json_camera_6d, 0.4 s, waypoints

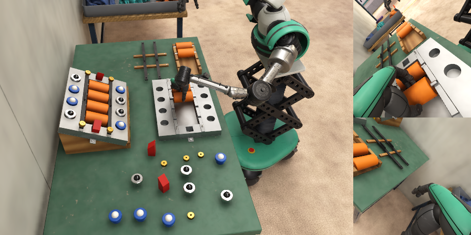R 74 -669 2008, 0 72 70, -92 26 -28, 96, tips 15 -12 123, 23 106 124, 6 106 125, -10 40 66, -21 39 59. L 29 -108 1561, -1 72 70, 12 69 -71, 42, tips 15 -18 124, 24 -75 126, 6 -75 125, -10 -43 56, -22 -42 51. Base. Camera 1061, 0 -72 -70
{"right": {"position": [0.074, -0.669, 2.008], "rotation": [0.382, 0.646, -0.661, -0.924, 0.264, -0.276], "gripper": 0.096, "thumb": [0.015, -0.012, 0.123], "index": [0.023, 0.106, 0.124], "middle": [0.006, 0.106, 0.125], "ring": [-0.010, 0.040, 0.066], "little": [-0.021, 0.039, 0.059]}, "left": {"position": [0.029, -0.108, 1.561], "rotation": [0.992, -0.081, 0.095, 0.124, 0.692, -0.711], "gripper": 0.042, "thumb": [0.015, -0.018, 0.124], "index": [0.024, -0.075, 0.126], "middle": [0.006, -0.075, 0.125], "ring": [-0.010, -0.043, 0.056], "little": [-0.022, -0.042, 0.051]}, "base": [0.000, 0.000, 0.000]}

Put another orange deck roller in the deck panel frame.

{"right": {"position": [0.074, -0.670, 2.008], "rotation": [0.382, 0.646, -0.661, -0.924, 0.264, -0.276], "gripper": 0.096, "thumb": [0.015, -0.012, 0.123], "index": [0.023, 0.106, 0.124], "middle": [0.005, 0.106, 0.125], "ring": [-0.010, 0.040, 0.066], "little": [-0.021, 0.039, 0.059]}, "left": {"position": [0.029, -0.102, 1.567], "rotation": [0.992, -0.081, 0.096, 0.125, 0.692, -0.711], "gripper": 0.027, "thumb": [0.017, -0.043, 0.118], "index": [0.023, -0.063, 0.123], "middle": [0.006, -0.062, 0.121], "ring": [-0.010, -0.043, 0.055], "little": [-0.021, -0.042, 0.051]}, "base": [0.000, 0.000, 0.000]}
